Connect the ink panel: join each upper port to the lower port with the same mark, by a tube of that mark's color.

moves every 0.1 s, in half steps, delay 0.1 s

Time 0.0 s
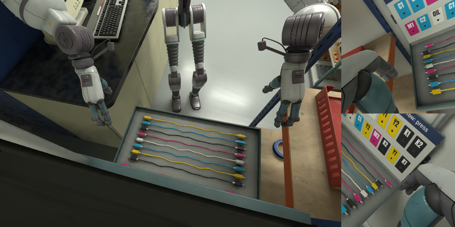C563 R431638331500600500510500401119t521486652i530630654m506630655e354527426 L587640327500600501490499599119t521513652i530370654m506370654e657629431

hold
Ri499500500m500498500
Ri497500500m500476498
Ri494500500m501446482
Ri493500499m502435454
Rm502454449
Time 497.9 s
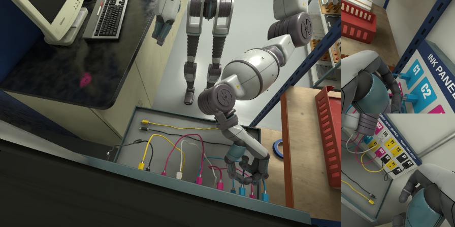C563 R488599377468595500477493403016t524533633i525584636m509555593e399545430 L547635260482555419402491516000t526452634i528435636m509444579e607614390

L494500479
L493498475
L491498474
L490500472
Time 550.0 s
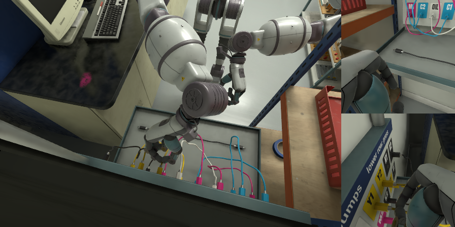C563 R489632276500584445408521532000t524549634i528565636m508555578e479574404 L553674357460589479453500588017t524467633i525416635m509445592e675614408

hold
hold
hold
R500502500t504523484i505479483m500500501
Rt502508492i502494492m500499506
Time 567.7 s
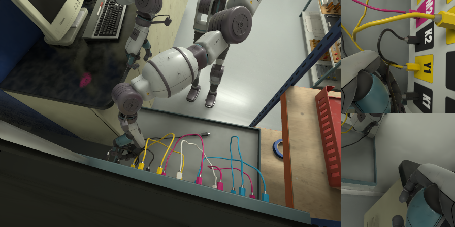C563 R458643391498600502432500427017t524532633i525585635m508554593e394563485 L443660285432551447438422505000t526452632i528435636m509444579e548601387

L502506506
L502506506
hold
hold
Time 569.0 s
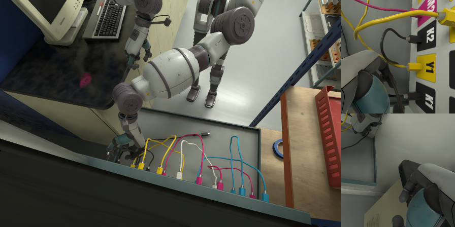C563 R458643391498600502432500427017t524532633i525585635m508554593e394563485 L443661286432551447438422504022t524470634i525412635m509445591e550601385

Li500501500
Lt500499500i500502500
Li500503501
Li500503501
Li500503500m500499499
Li500503500
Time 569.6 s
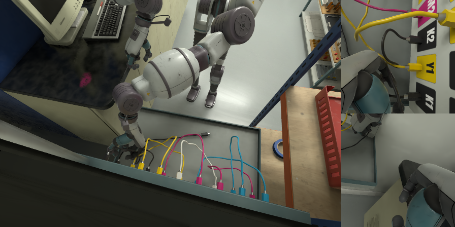C563 R458643391498600502432500427017t524532633i525585635m508554593e394563485 L443661286432551447438422504018t524468633i525414636m509446593e550601385

Rt500502500i500497500 L500500500
Rt500504500i500495500 L502496501i500502500
Rt500504500 L508492506i500502499m500500501
Rt500503500i500495500 L511486511e521522502
R500500500t500502500i500497500 L518476520e530532504
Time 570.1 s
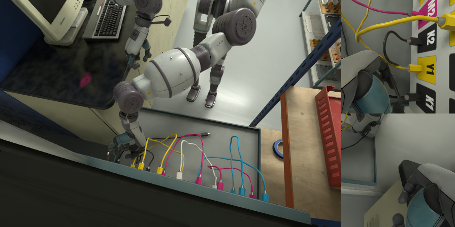C563 R458643391498600502432500427011t524535633i526580635m508554593e394563485 L444660287432551447438422504016t524468633i526417635m509445593e551602385

Rt500502500 L527464532499502498500e546538502
Rt500502500i500499500 L536448542497504497500
Rt500501499i500497499 L542436553496506495500
Rt500499500i500499500 L547430558498508494500i500499500
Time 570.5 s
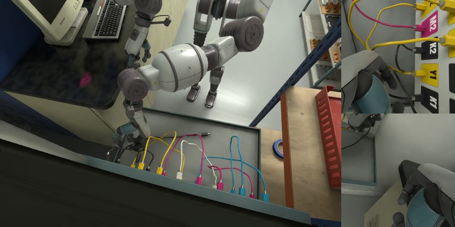C563 R458643391498600502432500427007t524538633i526578635m509554593e394563485 L450651294432552448436423506016t524468633i526417635m509445593e560609385

Rt500500499i500499500 L548426561498508494500
Rt500501500i500501500 L551428563498508494500e561518489
Ri500501500 L551430563496508493500e559512488
L555438564496510493500e559510490
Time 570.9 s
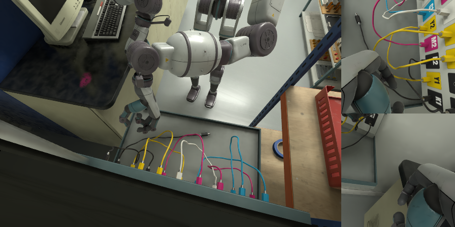C563 R458643391498600502432500427007t524538633i526577635m509554593e394563485 L461635307432554450434426511017t524468633i526416635m509445593e574615384

L562454568497512490500e563514495
R503502497 L569472570497514488500e564526507
R514508490499496496500 L574486573496516487500e553552533
R529514476495490489500 L577498570494516487500e551564548
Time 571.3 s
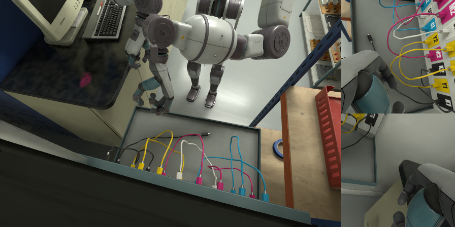C563 R458644390498600502432500427006t524539633i526577635m509554593e394563485 L474627321432557454430431519017t524468633i526416635m509445593e587619383

R547524458491484482500 L580510565494518485500
R559532444489480476500 L581522554491520482500
R570538437488478472500e513528478 L584538541490522480500
R575540434486476471500e514530475 L584554535492526477500
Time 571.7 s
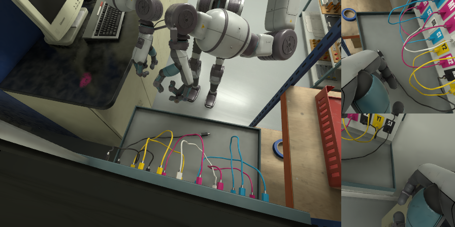C563 R469649381511599497441505419006t524539633i526577635m509554593e395567482 L491629334433562460426441533017t524468633i526416635m509445593e601628391

R576540431485474469500e517534472 L585560530491528475500
R576542431485474469500e521540471 L585560528489528474500
R576542431485476469500e526542468 L585560528489528474500
R576542431485476469500e530544465 L585560528489530476500
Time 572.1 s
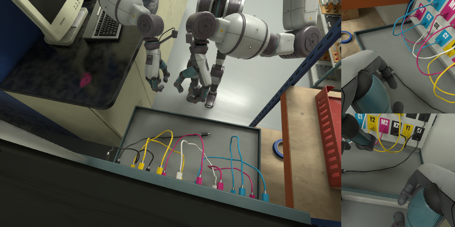C563 R486657367533594493458508409006t524539633i526577635m509554593e399574475 L509642341438571467425458551017t524468633i526416635m509445593e624629392

R576542431485476469500e532546460 L585562528491530475500
R576544431485476469500e537546453 L585562528491528475500
R576544431485476469500e543542445 L585560528489528476500
R573542428485476469500e548530435 L583560529489528476500
